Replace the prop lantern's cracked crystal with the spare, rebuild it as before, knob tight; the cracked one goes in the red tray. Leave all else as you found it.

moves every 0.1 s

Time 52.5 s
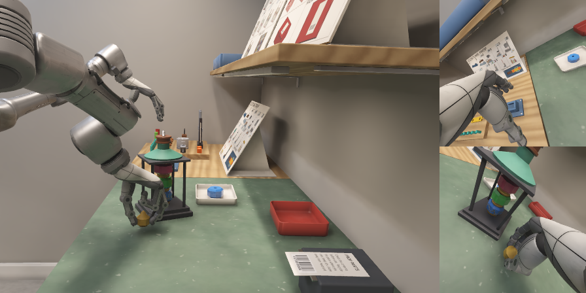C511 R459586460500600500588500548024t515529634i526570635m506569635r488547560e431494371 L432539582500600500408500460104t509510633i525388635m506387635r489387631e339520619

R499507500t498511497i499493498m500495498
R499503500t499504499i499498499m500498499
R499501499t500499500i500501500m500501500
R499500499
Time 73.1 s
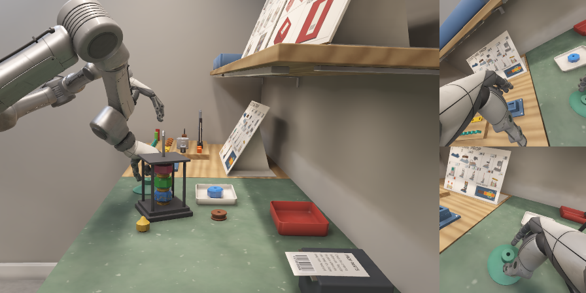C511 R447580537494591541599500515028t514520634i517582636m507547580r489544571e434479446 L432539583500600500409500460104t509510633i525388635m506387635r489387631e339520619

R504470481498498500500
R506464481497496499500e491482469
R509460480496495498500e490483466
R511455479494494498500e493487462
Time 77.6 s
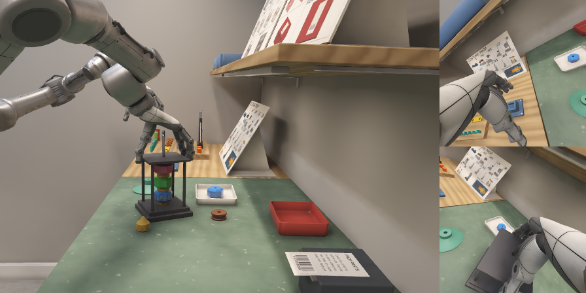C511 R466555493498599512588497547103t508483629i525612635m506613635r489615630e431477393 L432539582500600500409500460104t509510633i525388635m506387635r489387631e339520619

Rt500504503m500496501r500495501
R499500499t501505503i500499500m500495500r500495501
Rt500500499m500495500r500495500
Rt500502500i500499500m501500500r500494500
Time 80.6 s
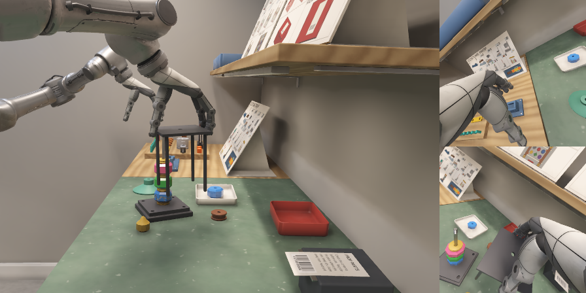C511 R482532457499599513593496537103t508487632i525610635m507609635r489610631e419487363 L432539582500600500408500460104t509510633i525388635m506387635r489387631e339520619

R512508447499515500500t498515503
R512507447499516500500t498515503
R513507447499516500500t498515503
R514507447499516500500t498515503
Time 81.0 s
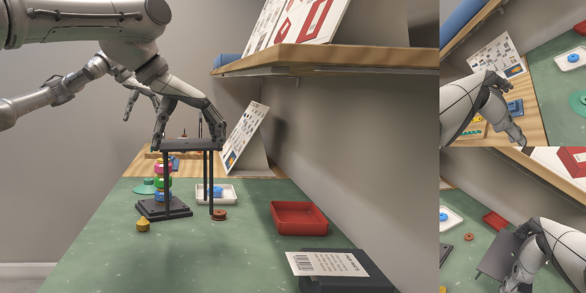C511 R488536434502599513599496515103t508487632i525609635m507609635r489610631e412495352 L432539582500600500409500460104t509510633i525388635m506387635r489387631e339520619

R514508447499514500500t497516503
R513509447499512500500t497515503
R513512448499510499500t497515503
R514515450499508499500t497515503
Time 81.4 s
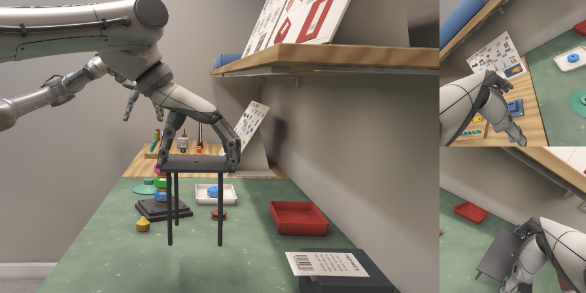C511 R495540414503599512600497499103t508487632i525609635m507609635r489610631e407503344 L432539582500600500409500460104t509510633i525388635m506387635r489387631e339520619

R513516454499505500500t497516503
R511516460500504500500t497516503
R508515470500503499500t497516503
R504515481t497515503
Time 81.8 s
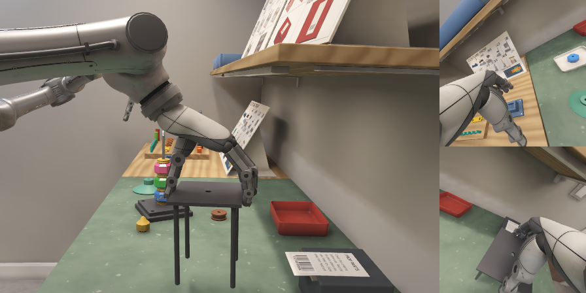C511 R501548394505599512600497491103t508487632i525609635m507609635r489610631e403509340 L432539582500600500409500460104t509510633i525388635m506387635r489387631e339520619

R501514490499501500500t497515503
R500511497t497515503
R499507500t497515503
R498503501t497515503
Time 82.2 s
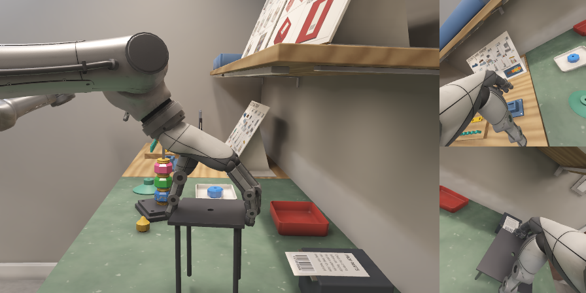C511 R502554391504599511599497490103t508487631i525609635m507609635r489610631e402510339 L432539582500600500409500460104t509510633i525388635m506387635r489387631e339520619

Rt496515503
Rt496515503
Rt496515503
Rt496516503i500490502
Rt496516503
Rt496516503
Rt496516503
R498498502t496516503
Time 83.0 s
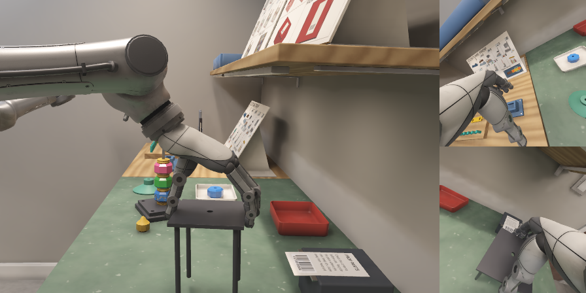C511 R502554391505599511599497490103t508486631i525609635m507609635r489610631e402510339 L432539582500600500409500460104t509510633i525388635m506387635r489387631e339520619

Rt496516503
Rt496516503
R499498501t496516503
Rt496516503
R499499500t496516503
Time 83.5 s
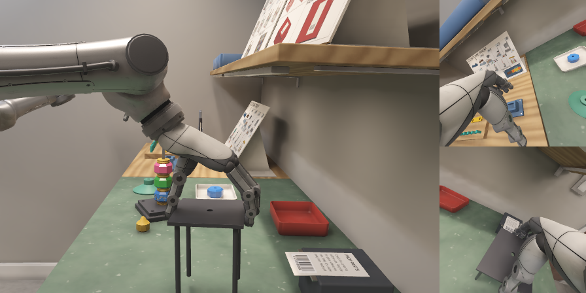C511 R502554392505599511599497490103t508486631i525609635m507609635r489610631e402510339 L432539582500600500409500460104t509510633i525388635m506387635r489387631e339520619

R498504501t496515503
R497509502t496515503
R497509501t496515503
R498506501t497512503i499493502m500497501r500498500
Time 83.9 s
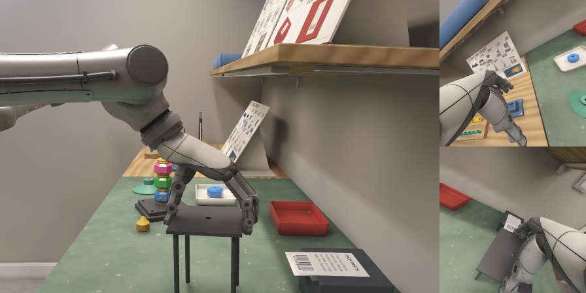C511 R502558392505599511599497490103t508486631i525609635m507609635r489609631e402510339 L432539582500600500409500460104t509510633i525388635m506387635r489387631e339520619

R499503501t499504501i500498501m500499500r500499500
R499501501t500500501i500501500m500501500r500501500
Rt500499500
Rm500501500r500501500
Ri500501500m500502500r500501500
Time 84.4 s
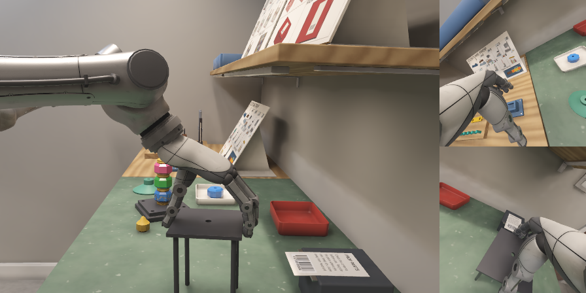C511 R502558392505599511599497490103t508483631i525611635m507610635r489611631e402510339 L432539582500600500409500460104t509510633i525388635m506387635r489387631e339520619

R499499500t500499500i500503500m500503500r500503499
Rt500497498i500507497m500506498r500507497
Rt500496497i500509495m500509496r500510495
Rt500495496i500511493m500511493r500511494
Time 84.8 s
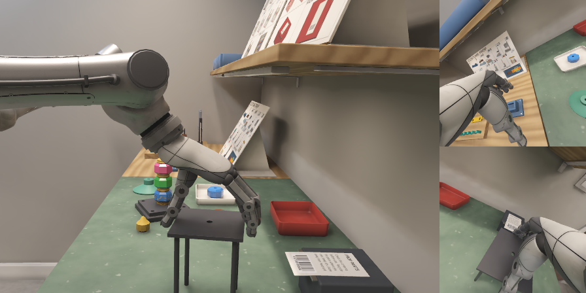C511 R502558392505599511599497490103t508480629i525614634m507616634r489617629e402510339 L432539582500600500409500460104t509510633i525388635m506387635r489387631e339520619

Rt500498498m500508495r500507496
R498497500
R498488500i500502498
R498478502t500500499
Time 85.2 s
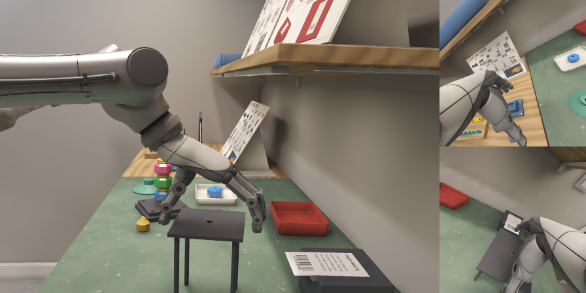C511 R502557392505599511599497490103t507479627i525624628m507624629r489624625e402510339 L432539582500600500409500460104t509510633i525388635m506387635r489387631e339520619

R496473507501500500500
R491473514502499500500
R484476525503499500500
R478481536504499499500
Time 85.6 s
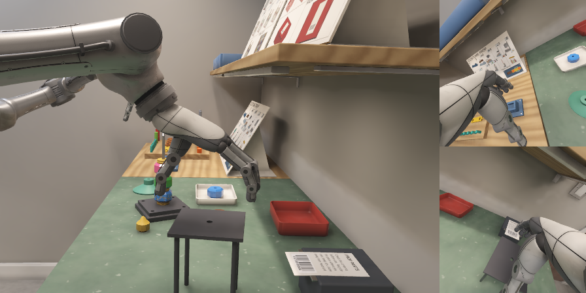C511 R498546398505599514600497491103t508479627i525624628m507624629r489624625e402509339 L432539582500600500409500460104t509510633i525388635m506387635r489387631e339520619

R475489545507498499500
R475498549509497500500
R478507549512496501500
R481514549513495501500
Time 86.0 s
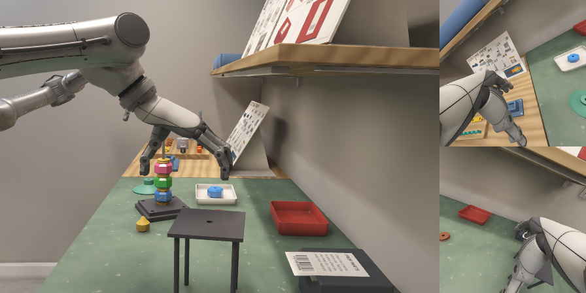C511 R488545418505596527600497494103t508479627i525624628m507624629r489624625e403508340 L432539582500600500409500460104t509510633i525388635m506387635r489387631e339520619

R483519549515495500500
R485522549515495500500e509493507
R485522548515496500500
R485520549515496500500
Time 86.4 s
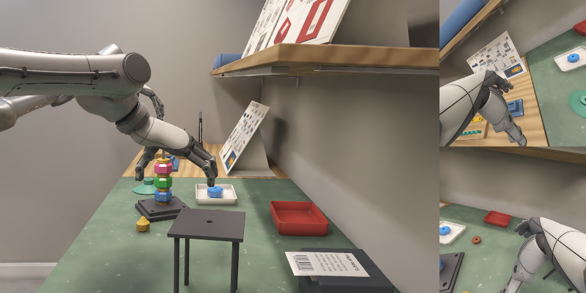C511 R480553440502589546600498500103t508479627i525624628m507624629r489624625e407505343 L432539582500600500409500460104t509510633i525388635m506387635r489387631e339520619

R484520549514496501500
R484518550513496501500
R484517550512496501500e528485527
R484516548511497501500e529485530
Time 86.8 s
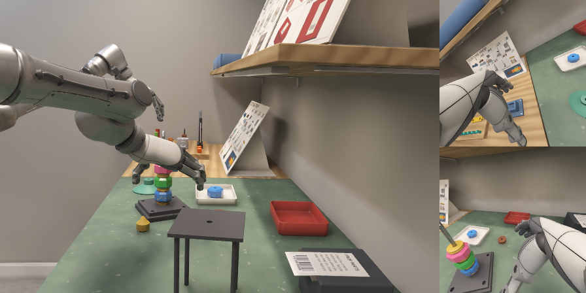C511 R473561462497579561600500506103t508479627i525624628m507624629r489624625e417500352 L432539582500600500409500460104t509510633i525388635m506387635r489387631e339520619

R486513542510497501500e527490528
R488510533508498500500e524496524
R492506522505499500500
R495503513503499500500
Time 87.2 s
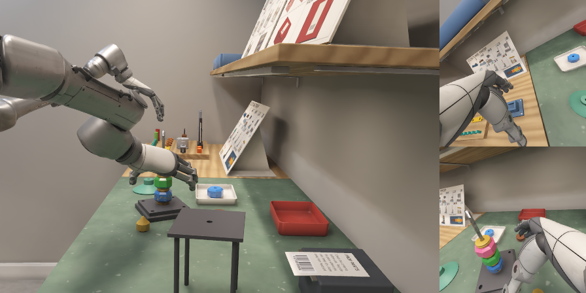C511 R468566477494572570600500509103t508479627i525624628m507624629r489624625e426497362 L432539582500600500409500460104t509510633i525388635m506387635r489387631e339520619

R497501506
hold
hold
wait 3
R500500499
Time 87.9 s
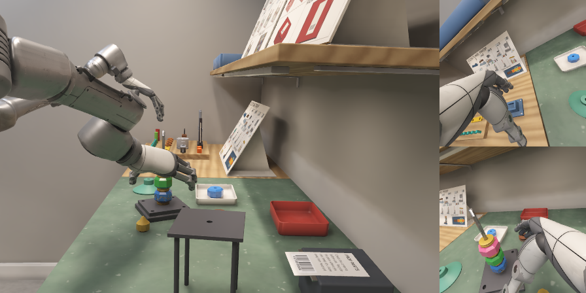C511 R468566478493571570600500510103t508479627i525624628m507624629r489624625e427498363 L432539582500600500409500460104t509510633i525388635m506387635r489387631e339520619

R500501498
hold
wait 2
Ri499499501m500499500
Rt500502502i497497503m499482502r499491503
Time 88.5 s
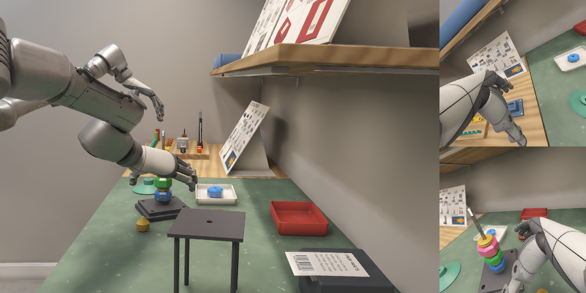C511 R468566478493571570600500510103t508479627i525624628m507624629r489624625e427498362 L432539582500600500409500460104t509510633i525388635m506387635r489387631e339520619

Rt501506504i494493505m498445489r498462501
Rt501511505i493490505m499430464r499426474
Rt501509504i494491504m501448455r501433452
Ri497494502m502477466r501462449
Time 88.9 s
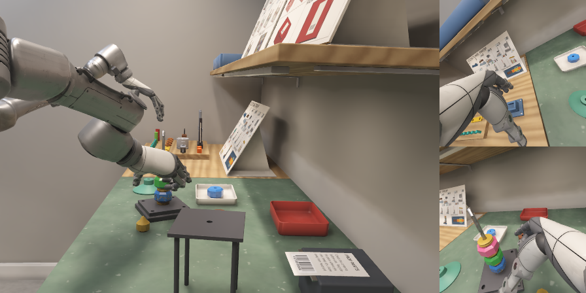C511 R468566478493571570600500510085t508486631i519616633m505559607r488564615e427498363 L432539582500600500409500460104t509510633i525388635m506387635r489387631e339520619

R499499500r502491471
Rm500498493
Rr501500496
R499500504t501506501i500497501
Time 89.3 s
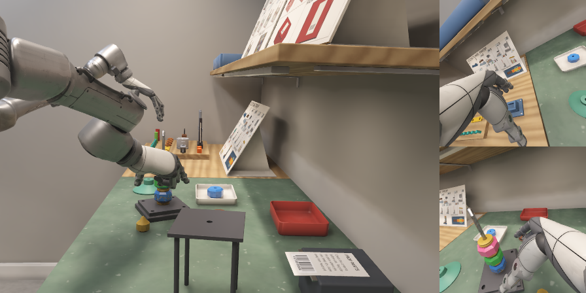C511 R468566478493571570600500510073t509490633i517610635m506547581r490544573e427498363 L432539582500600500409500460104t509510633i525388635m506387635r489387631e339520619

R498502511t502510501i500493501
R498504517t502512501i500490501
R498505522t502511500i500490499
R498504521t502510500i500491499
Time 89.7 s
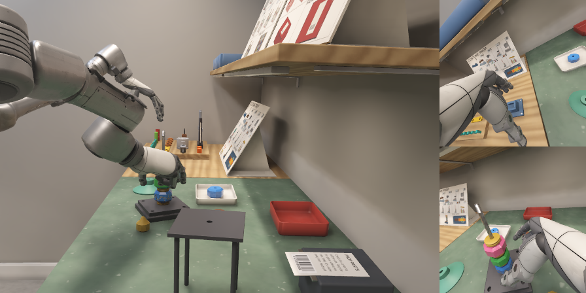C511 R467568485493571570600500510054t511503634i517599636m506547580r490544571e432498369 L432539582500600500409500460104t509510633i525388635m506387635r489387631e339520619

R497504517501500500500t501504500i500491500
R498502512t501505500i500497500
R498501508500500500500t501504500i500496500
R499500504i500496500
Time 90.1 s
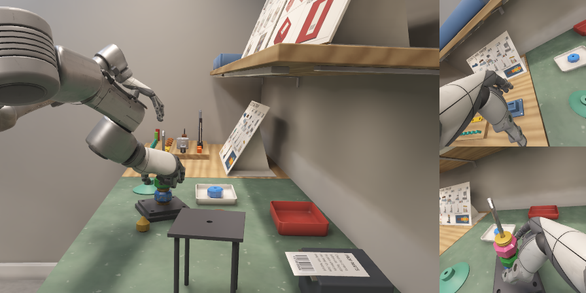C511 R467570490493570571600500510045t512509634i517592636m506547580r490544571e436498375 L432539582500600500409500460104t509510633i525388635m506387635r489387631e339520619

Rt501504500i500495500
R499499500i499495500
Rt500503500i499495500
Rt501503500i500495500
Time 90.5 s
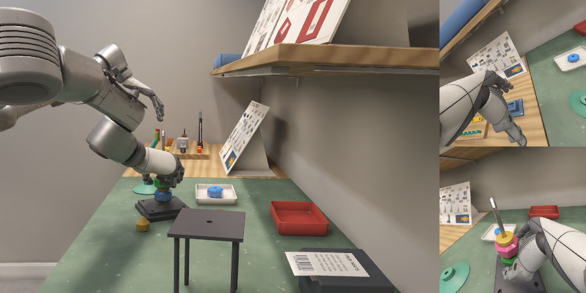C511 R467570491493571570600500510037t512513634i516586636m506547580r490544571e437498375 L432539582500600500409500460104t509510633i525388635m506387635r489387631e339520619

Ri500495500
Ri500495500
Rt500502500i500495500
Rt500503500i500494500
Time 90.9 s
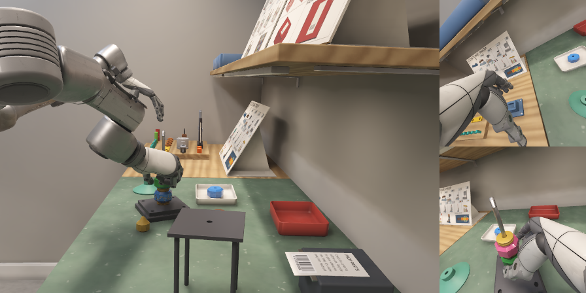C511 R467570491493571570600500510031t513516634i516580636m506547580r490544571e437498375 L432539582500600500409500460104t509510633i525388635m506387635r489387631e339520619

Rt501503500i500494500
Rt501504500i500494500
Rt500502500i500497499
Rt501507499i501492498m500500498r500500498
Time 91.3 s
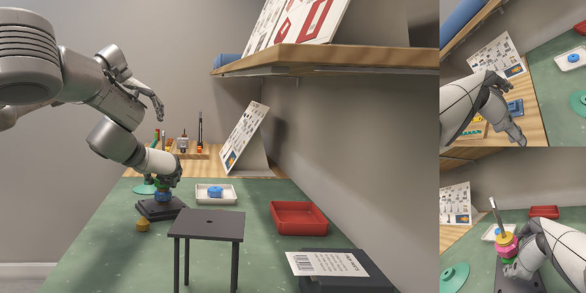C511 R467570491493571570600500510028t513517634i516577636m506547580r490544571e437498375 L432539582500600500409500460104t509510633i525388635m506387635r489387631e339520619

Rt501513498i502487497m500500496r500500497
Rt501515498i502485497r500500497
R499495500t501515498i501484497m500500497r500500497e499495503
R499486500t501515498m500500497r500500497e495489502
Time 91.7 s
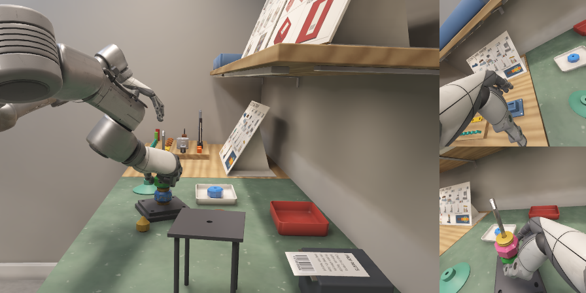C511 R467569491493571570600500510026t513519634i517576636m506547576r490544568e436498375 L432539582500600500409500460104t509510633i525388635m506387635r489387631e339520619

R499475500t501515498m500500497r500500497
R499464499t501515498i502485496m500500497r500500497
R499456500t501515497m500500497r500500497
R499452500t501515497m500500497r500501497
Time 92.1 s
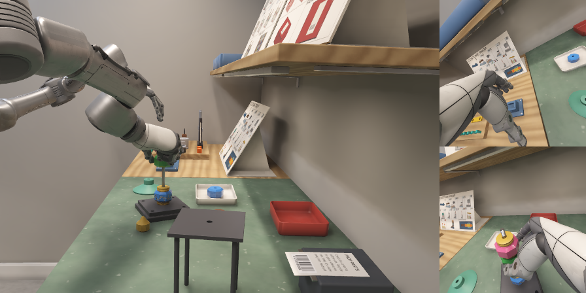C511 R467555491493571570600500510027t513518634i516576635m507547572r490544564e431491373 L432539582500600500409500460104t509510633i525388635m506387635r489387631e339520619

R499454500t501515498m500500497r500501497
R499458500t501515498m500501497e488489496
R499465500t501515498r499501498e491491497
R498474499t501515498
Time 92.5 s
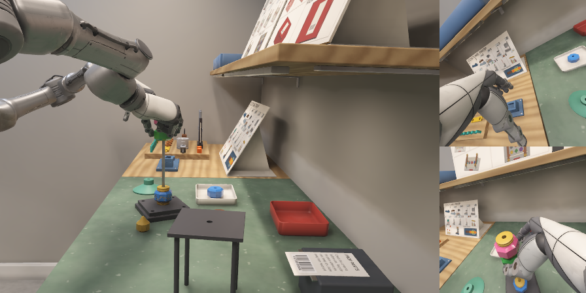C511 R467536491493571570600500510027t513518634i516576635m507548568r489545561e425486370 L432539582500600500409500460104t509510633i525388635m506387635r489387631e339520619

R499480499t501515498m500501499r499502499
R499483500t501515498
R499482499t501515498
R499479498t501516498
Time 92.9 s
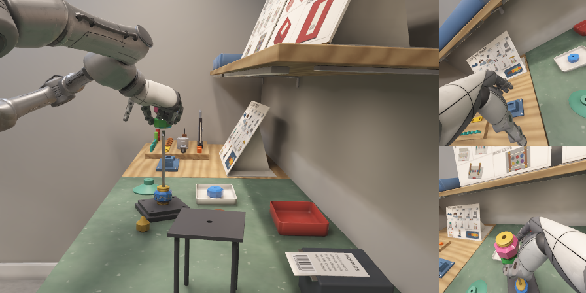C511 R467529491493571570600500510028t513518634i516575635m507549568r488547560e424486369 L432539582500600500409500460104t509510633i525388635m506387635r489387631e339520619

R500480493501503500500t501516498
R501485484501508500500t501516498
R502496476500511500500t501516497
R504510469500511500500t501516497e488504485
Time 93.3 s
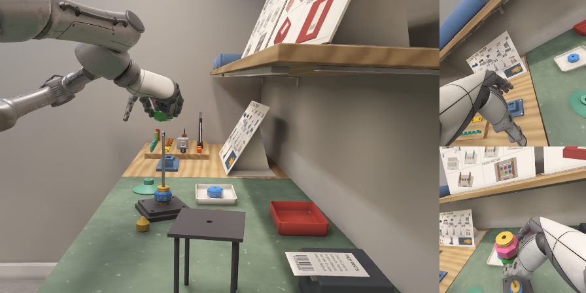C511 R468525483501570571600500498027t513518634i516576635m507549568r488547560e420486365 L432539582500600500409500460104t509510633i525388635m506387635r489387631e339520619

R506525467500509500500t501516497
R508536468500507500500t500515498
R509542470499505500500t500515498
R509544472499503500500t500515498
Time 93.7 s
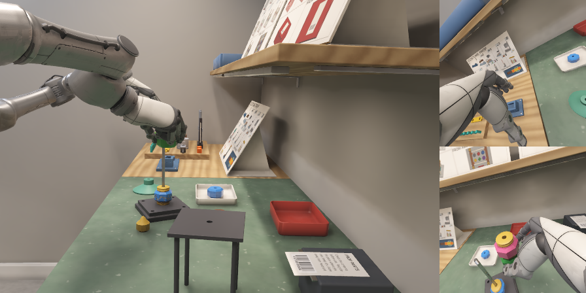C511 R473541470508570571599500489028t513518634i516575635m507549568r488547560e417492357 L432539582500600500409500460104t509510633i525388635m506387635r489387631e339520619

R508545475499502500500t500516497i502486497
R508545476500502500500t500516497
R509546477t500516497e501512494
R509546477t500515498
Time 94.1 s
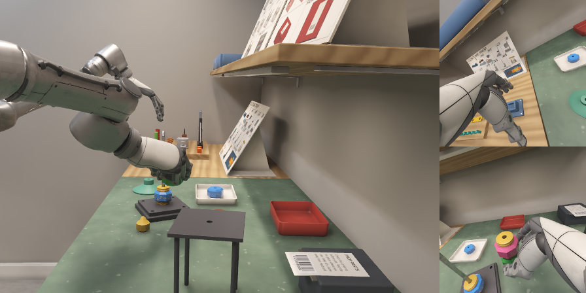C511 R478561460509570571599500487027t513519634i517576635m507549568r488547560e416500352 L432539582500600500409500460104t509510633i525388635m506387635r489387631e339520619

R508543479499501500500t500515498
R507538482t500515498
R505533486t500515497
R503529491t500515497
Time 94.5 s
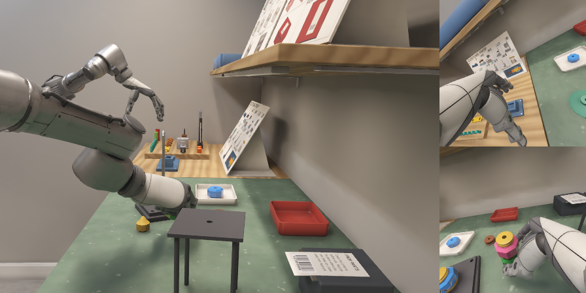C511 R481578453509570571599500487027t513519634i517576635m507549568r488547560e418505350 L432539582500600500409500460104t509510633i525388635m506387635r489387631e339520619

R501525495t500515497
R500520498t500515498
R499514499t500515498e509502507
R499509500t500515498
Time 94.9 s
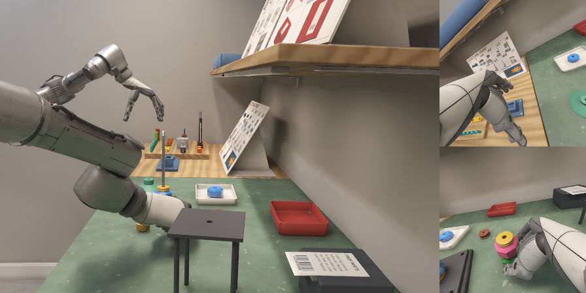C511 R482586452509570571599500486027t513519634i517576635m507549568r488547560e421507352 L432539582500600500409500460104t509510633i525388635m506387635r489387631e339520619

R499505500t500508499i501493499
R499502500t500500499i500500501
R498500500t500499500i500501500
hold
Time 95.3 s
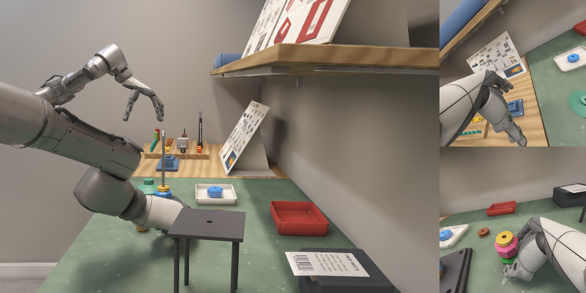C511 R481588452510570570599500486030t513517634i517578636m507549568r488547560e422508353 L432539582500600500409500460104t509510633i525388635m506387635r489387631e339520619

Rt500499500i500500499
Rt500499500i500501500
Rt499495500i500505500m500500501
Rt499493500i500512500m500499505r500498505
Rt499493500i500512500m500499506r501497507
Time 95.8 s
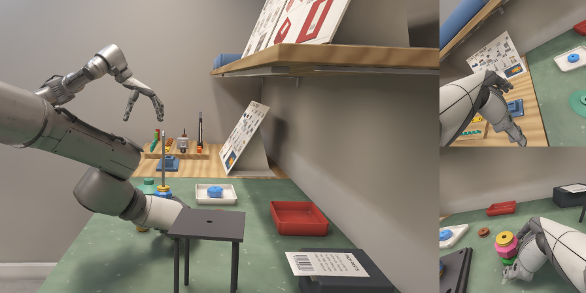C511 R481588452510570570599500486034t513514634i517581636m507549568r488547560e422508353 L432539582500600500409500460104t509510633i525388635m506387635r489387631e339520619

Rt500497500m500500506r501497507
Ri500502500m500500506r500499506
R498498494t500502500m500499506r500499504
R497495485r500500503
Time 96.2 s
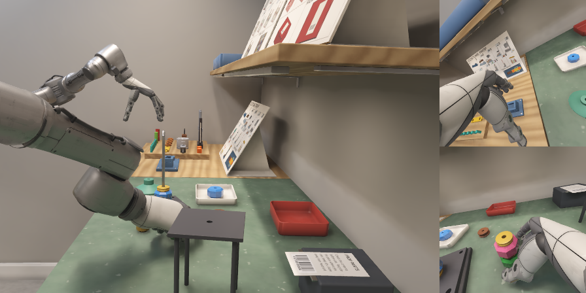C511 R481588451510571570599500486043t512510634i517591636m507548578r489544570e421508352 L432539582500600500409500460104t509510633i525388635m506387635r489387631e339520619

R495490476t500501500m500499503
R494486470t500504500i500495500m501500500r500501500
R493480473499499500500t500499500i500499500m500500501r500500501
R493474481498498500500t500501500i500499500
